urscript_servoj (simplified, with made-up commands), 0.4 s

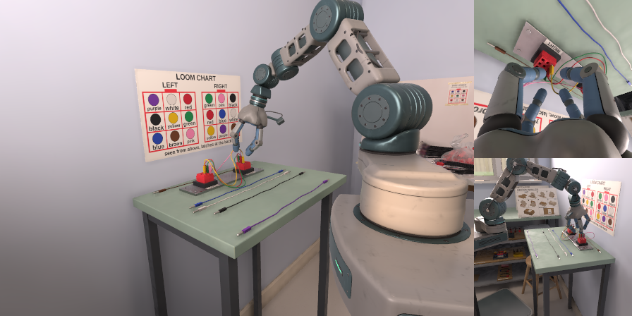R joints 95 -45 28 90 -24 47 -85, 423 -461 954, 34 3 -94, 55 81 22, 44, tips 0 -31 157, 31 0 158, 0 31 157, -31 0 158. Torso joints 578. Base. Camera 239 434 1120, 22 -95 -22, -98 -22 -4
servoj([1.6654, -0.7853, 0.4946, 1.5788, -0.4220, 0.8200, -1.4788])
rq_move(186)
set_thumb([0.000, -0.031, 0.157])
set_index([0.031, 0.000, 0.158])
set_middle([0.000, 0.031, 0.157])
set_ring([-0.031, 0.000, 0.158])
set_torso([0.578])
set_base([0.000, 0.000, 0.0000])

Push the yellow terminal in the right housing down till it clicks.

servoj([1.4736, -0.5351, 0.6183, 1.3660, -0.6530, 1.0524, -0.9747])
rq_move(184)
set_thumb([0.000, -0.032, 0.157])
set_index([0.032, 0.000, 0.158])
set_middle([0.000, 0.032, 0.157])
set_ring([-0.032, 0.000, 0.158])
set_base([0.000, 0.000, 0.0003])
